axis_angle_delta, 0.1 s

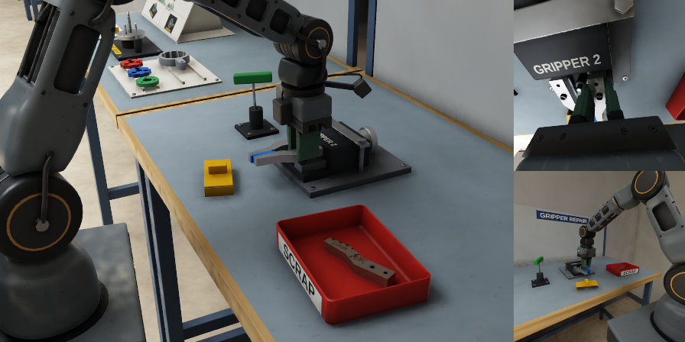R 483 162 64, 2 1 -100, 16 -99 -1, 19. Base. Camera 177 -724 509, 22 86 -46, 96 -26 -3

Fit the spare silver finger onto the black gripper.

position: 0.2 -0.1 -0.3; rotation: -0.34 0.93 -0.14 0.6; gripper: 0.0
base: 0.0 0.0 0.0
